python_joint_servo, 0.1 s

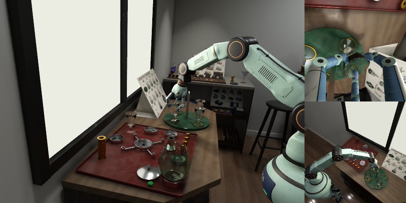R joints 38 48 68 7 42 -10, 560 -429 125, 26 -16 -95, 81 -50 31, 51, tips 0 -33 146, 28 16 146, -30 17 146. Torso joints 315. Base. Camera 356 852 562, 25 -92 -31, -96 -27 4
arm.servo_j([0.663, 0.840, 1.191, 0.121, 0.738, -0.173])
arm.gripper.move(0.051)
arm.move_thumb(0.000, -0.033, 0.146)
arm.move_index(0.028, 0.016, 0.146)
arm.move_middle(-0.030, 0.017, 0.146)
torso.move(0.315)
base.move(0.000, 0.000, 0.000)

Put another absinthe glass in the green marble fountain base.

arm.servo_j([0.664, 0.796, 1.292, 0.153, 0.613, -0.204])
arm.gripper.move(0.036)
arm.move_thumb(0.000, -0.021, 0.142)
arm.move_index(0.013, 0.009, 0.140)
arm.move_middle(-0.013, 0.009, 0.140)
